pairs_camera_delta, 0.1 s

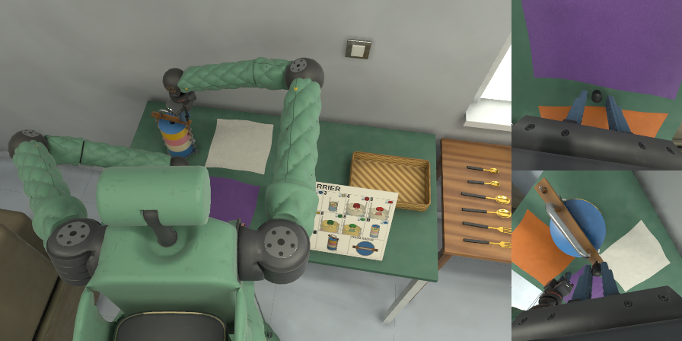R -274 -210 1791, 5 51 86, 62 -69 37, 17. L -277 97 1875, 5 51 86, -31 82 -47, 34. Base. Camera 1672, -5 -51 -86

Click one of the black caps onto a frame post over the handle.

R: position x=+0 y=+4 z=+8 grip=-16 | L: position x=+1 y=+4 z=+6 rotation rx=+0.1 ry=+0.0 rz=+0.0 | base forward=+0 left=+0 turn_left=+0.0
